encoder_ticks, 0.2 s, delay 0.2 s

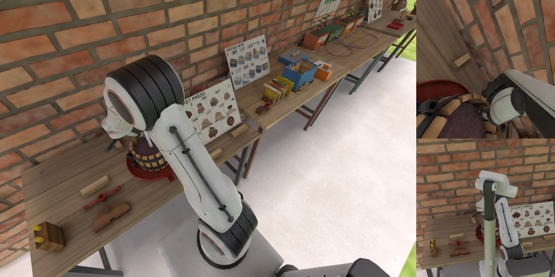R joints -11 28 111 -92 30 64, 695 5 161, 4 -46 -89, 100 8 0, 7, tips 22 53 176, 34 82 178, 8 80 178, -14 61 79, -31 59 72. Torso joints 581. Base. Camera 2 110 862, 50 -39 -77, -62 -79 0
1925,2366,3308,1002,2389,2773,7,22,53,176,34,82,178,8,80,178,-14,61,79,-31,59,72,581,0,0,2048

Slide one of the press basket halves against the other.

1931,2363,3310,994,2372,2772,0,21,77,167,31,67,172,8,69,173,-14,61,79,-31,59,72,581,0,0,2048
